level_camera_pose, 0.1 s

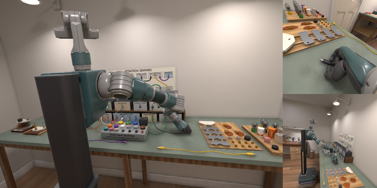R 326 533 960, 41 89 20, 46 -1 -89, 8, tips 18 30 106, 18 63 107, 7 43 74, -10 40 66, -22 39 59. Base. Camera 529, -1 21 98, 100 6 0
R582633490541589520546499411008t500500500i500500500m500500500r500500500l500500500 B500500500

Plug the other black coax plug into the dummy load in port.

R582634490541589520546499411004t499502501i500496500
